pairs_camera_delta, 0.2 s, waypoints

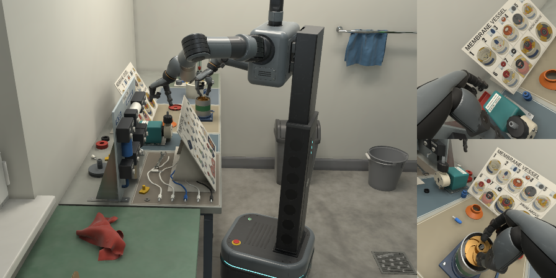R -29 -249 2516, 5 96 26, -98 9 -16, 12, tips 17 25 123, 25 63 123, 6 44 74, -13 40 66. L -230 -178 2187, -2 91 42, 93 17 -33, 67, tips 17 10 123, 29 -102 125, 6 -44 75, -13 -40 66. Base. Camera 949, 1 -91 -41

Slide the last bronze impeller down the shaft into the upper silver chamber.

R: position x=+0 y=+0 z=+0 grip=+4 thumb thumb_x=+0 thumb_y=-2 thumb_z=+1 index index_x=+1 index_y=+6 index_z=+1 middle middle_x=+0 middle_y=+0 middle_z=+0 ring ring_x=+0 ring_y=+0 ring_z=+0 | L: position x=+0 y=+0 z=+0 thumb thumb_x=+0 thumb_y=+0 thumb_z=+0 index index_x=+0 index_y=+0 index_z=+0 middle middle_x=+0 middle_y=+0 middle_z=+0 ring ring_x=+0 ring_y=+0 ring_z=+0 | base forward=+0 left=+0 turn_left=+0.0
